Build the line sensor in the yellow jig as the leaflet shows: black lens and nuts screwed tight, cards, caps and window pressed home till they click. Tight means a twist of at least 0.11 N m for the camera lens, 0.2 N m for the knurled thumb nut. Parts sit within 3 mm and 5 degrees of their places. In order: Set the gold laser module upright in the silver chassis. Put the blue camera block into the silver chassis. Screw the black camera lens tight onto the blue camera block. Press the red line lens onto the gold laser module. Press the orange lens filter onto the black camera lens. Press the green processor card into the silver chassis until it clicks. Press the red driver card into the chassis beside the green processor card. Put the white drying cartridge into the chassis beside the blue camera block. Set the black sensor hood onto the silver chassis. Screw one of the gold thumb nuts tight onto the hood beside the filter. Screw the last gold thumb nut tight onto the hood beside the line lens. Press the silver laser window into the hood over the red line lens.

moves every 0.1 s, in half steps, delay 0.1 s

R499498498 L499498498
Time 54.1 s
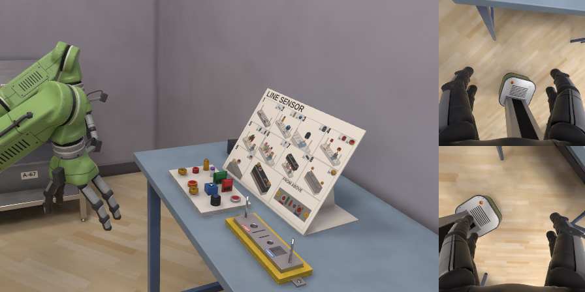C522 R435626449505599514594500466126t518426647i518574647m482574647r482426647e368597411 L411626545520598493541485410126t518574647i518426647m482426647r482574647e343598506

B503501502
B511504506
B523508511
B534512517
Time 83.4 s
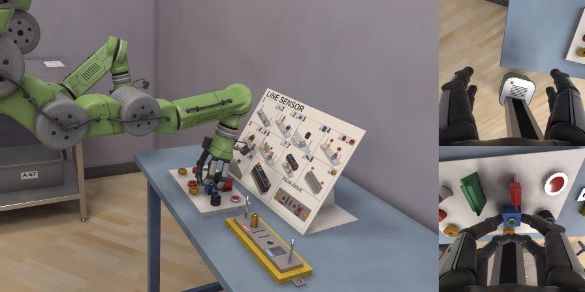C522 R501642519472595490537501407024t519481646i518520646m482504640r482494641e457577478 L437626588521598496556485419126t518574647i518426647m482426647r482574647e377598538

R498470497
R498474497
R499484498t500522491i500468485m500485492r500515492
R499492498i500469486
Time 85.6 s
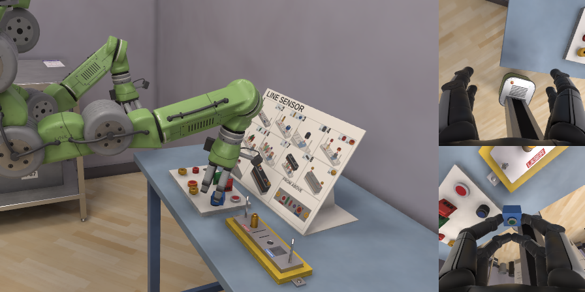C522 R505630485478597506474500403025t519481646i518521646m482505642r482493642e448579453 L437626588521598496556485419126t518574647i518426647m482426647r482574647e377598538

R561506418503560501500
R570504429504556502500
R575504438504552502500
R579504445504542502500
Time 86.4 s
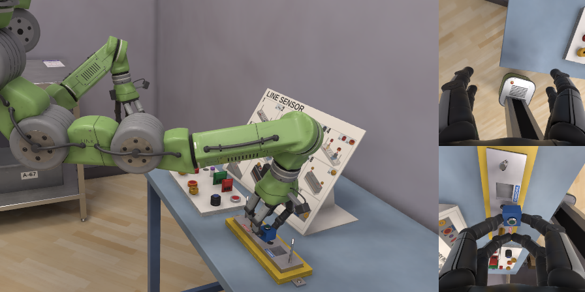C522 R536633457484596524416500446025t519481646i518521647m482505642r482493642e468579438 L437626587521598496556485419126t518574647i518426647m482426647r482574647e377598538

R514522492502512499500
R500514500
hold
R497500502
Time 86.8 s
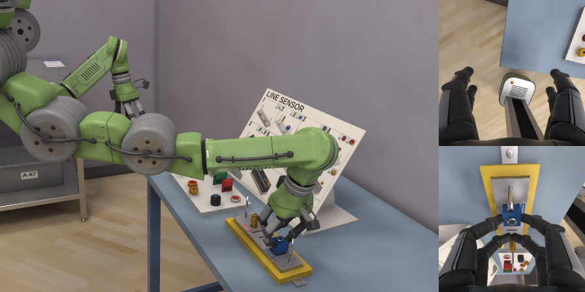C522 R541637453486595528410500457025t519481646i518521647m482505642r482493642e473579435 L437626587521598497556485419126t518574647i518426647m482426647r482574647e377598537

R498498501499500498500
hold
hold
hold
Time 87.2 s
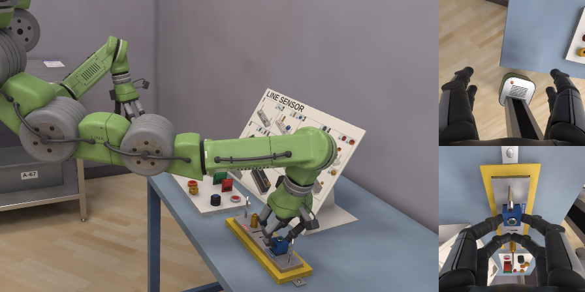C522 R541638453487595527410500457025t519481646i518521647m482505642r482493642e472579436 L437626587521598496556485419126t518574647i518426647m482426647r482574647e377598537

hold
R496498500
R495498503
hold
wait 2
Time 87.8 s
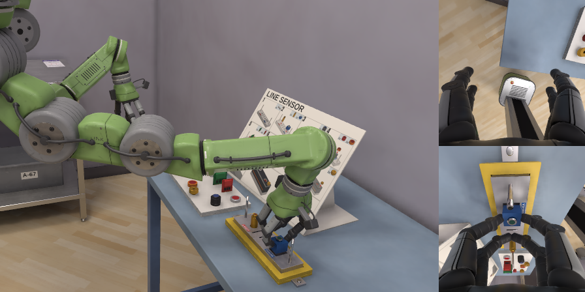C522 R541638454487595527410500457025t519481646i518521647m482505642r482493642e472580436 L437626587521598496556485419126t518574647i518426647m482426647r482574647e377598537

R497500499
R498502501
hold
R498500501
R498500501
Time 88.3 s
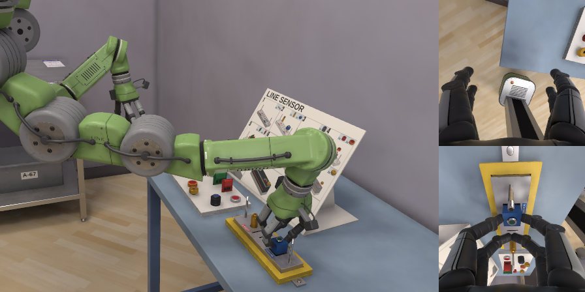C522 R541638454487595527410500457025t519481646i518521647m482505642r482493642e472580436 L437626587521598496556485419126t518574647i518426647m482426647r482574647e377598537

R496500500
R496500498
R498502497
R499502498
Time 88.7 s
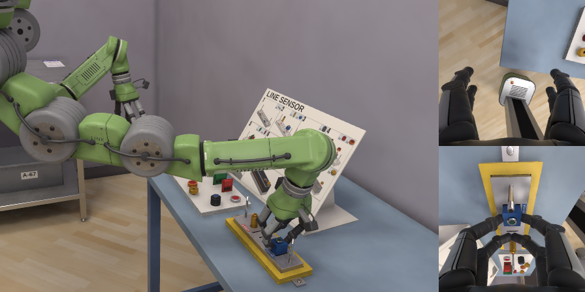C522 R541639454487595528410500457025t519481646i518521647m482505642r482493642e472580436 L437626587521598496556485419126t518574647i518426647m482426647r482574647e377598537

R500500500
R498500501
R496500500
R496500500
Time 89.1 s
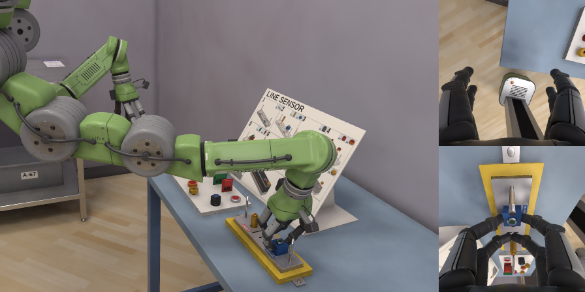C522 R542639454487595527410500457025t519481646i518521647m482505642r482493642e472580436 L437626587521598496556485419126t518574647i518426647m482426647r482574647e377598537

hold
hold
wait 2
R497506499
R497512499
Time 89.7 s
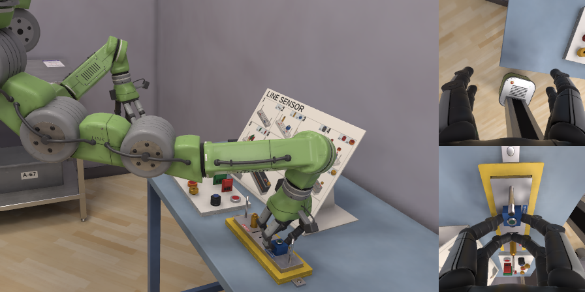C522 R541640454487595527410500457025t519481646i518521647m482505642r482493642e472580436 L437626587521598496556485419126t518574647i518426647m482426647r482574647e377598537

hold
R497502499
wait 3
Rt500508498i500488497m500497499r500503499
Rt500499500i500499500m500499500r500501500
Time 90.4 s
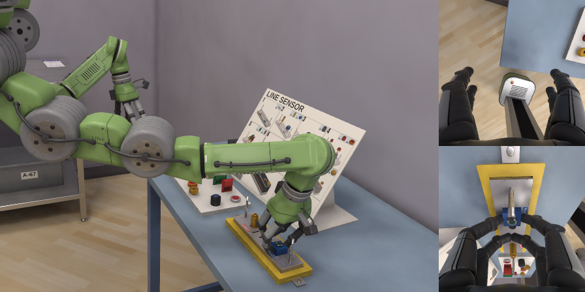C522 R541641454487595527410500457025t519481646i518521646m482505642r482493642e472580436 L437626588521598496556485419126t518574647i518426647m482426647r482574647e377598538

Ri500501500m500501500r500499500
Rt500499500i500502500m500502500r500499500
Rt500499500i500502500m500502500r500498500
Rt500497500i500503500m500503500r500497500
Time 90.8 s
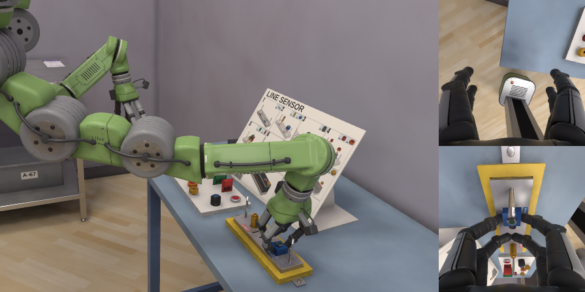C522 R542641454487595527410500457028t519479647i518522646m482507642r482491643e472580436 L437626588521598496556485419126t518574647i518426647m482426647r482574647e377598538

Rt500491500i500508500m500515502r500487502
R496502500t500490500i500510500m500517503r500485503
Rt500491500i500510501m500515503r500487503
Rt500499500i500508501r500492502
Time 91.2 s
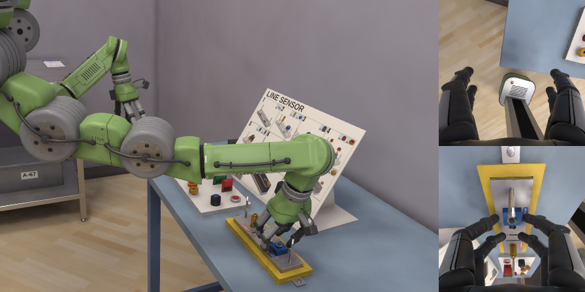C522 R541641454487595527410500457042t519470647i518528646m482521645r482479645e472581436 L437626587521598496556485419126t518574647i518426647m482426647r482574647e377598538

R496492500t500503500i500507501m500504501
R496476500t500504500m500502501
R497470499i500499500
R497480499i500494500m500501500r500499500
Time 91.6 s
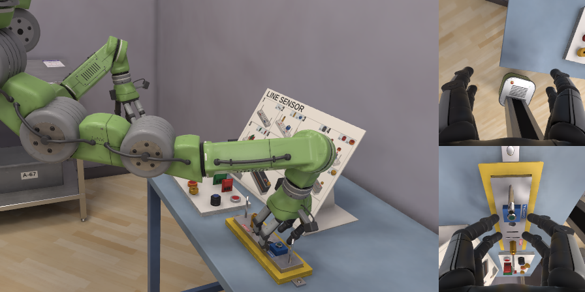C522 R541638454487595527410500457047t519472647i518534647m482526646r482474647e472580436 L437626587521598496556485419126t518574647i518426647m482426647r482574647e377598538

Rm500501500
Ri500495500
hold
Ri500499500
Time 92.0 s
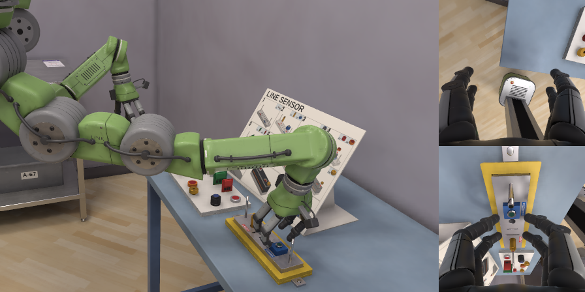C522 R541637454487595527410500457040t519472647i518528647m482527646r482473647e472579436 L437626587521598496556485419126t518574647i518426647m482426647r482574647e377598538

hold
hold
R497474502499498498500t500505500i500495500m500495500r500505500
R491452508496494498500
R479440528494488494500t500505500i500495500
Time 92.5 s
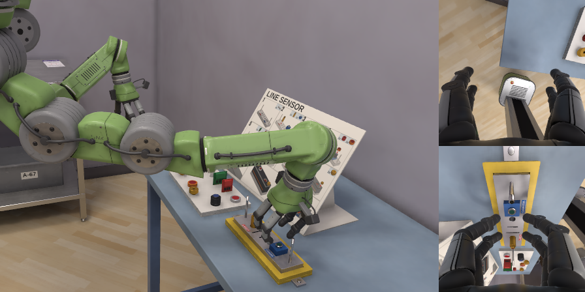C522 R541633454488596527410501456035t519475647i518525647m482525646r482475647e472579436 L437626587521598497556485419126t518574647i518426647m482426647r482574647e377598537

R465440551493484492500t500505499i500492498m500492498r500508498
R449454571491480492500t500501500i500499500m500499500r500501500
R441476585489480493500
R439490591489478493500
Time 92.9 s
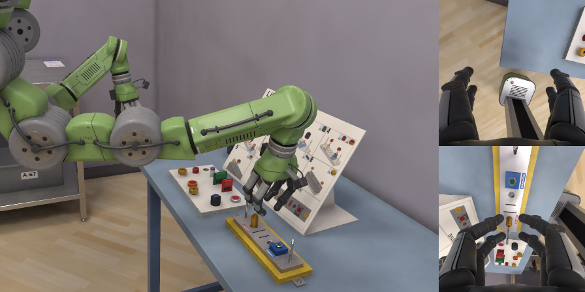C522 R533623466491598520417503445025t519479646i518520646m482520646r482480646e465578442 L437626587521598496556485419126t518574647i518426647m482426647r482574647e377598537

R437496592489478493500
R437498592489478493500
R440500588489480493500
R440502588490480494500e462502545
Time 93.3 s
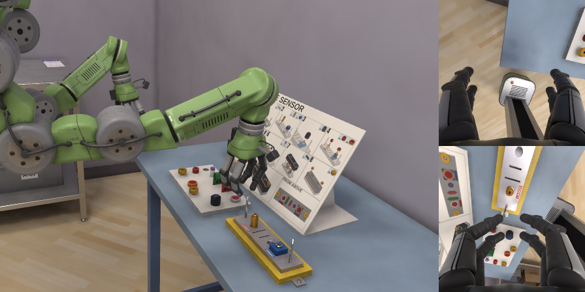C522 R521622485495599510427503432028t519478646i518522646m482522646r482479646e455581453 L437626588521598496556485419126t518574647i518426647m482426647r482574647e377598538

R441508585493482495500e467502542
R450524573493482495500e471512538
R460540555491482496500
R476546530494488497500
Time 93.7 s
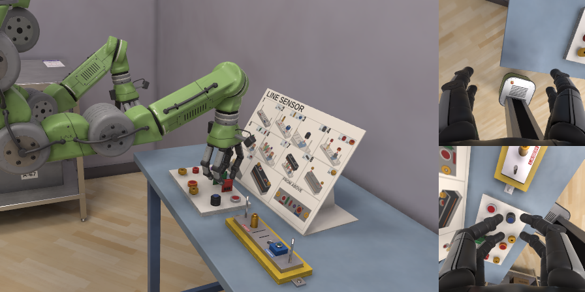C522 R509626502499600502437501423028t519478646i518522646m482522646r482479646e447583462 L437626588521598496556485419126t518574647i518426647m482426647r482574647e377598537

R492542509
R497526499500498500500
hold
hold
